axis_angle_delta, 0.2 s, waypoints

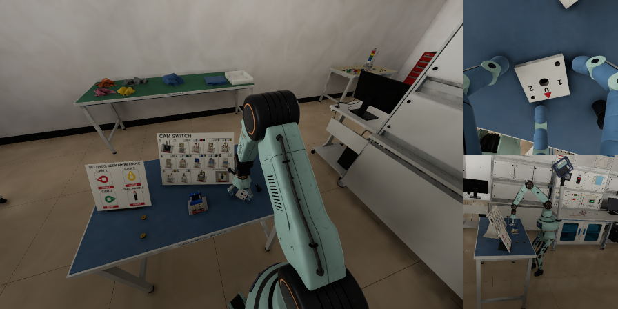R 414 -148 19, 0 0 -100, -34 -94 0, 82, tips 0 -49 147, 42 24 147, -42 25 147. Base. Camera 41 164 748, 61 -41 -68, -56 -83 0

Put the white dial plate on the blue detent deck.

position: 0.0 0.0 0.0; gripper: 7.2; thumb: 0.0 0.5 0.0; index: -0.4 -0.2 0.0; middle: 0.4 -0.3 0.0
base: 0.0 0.0 0.0
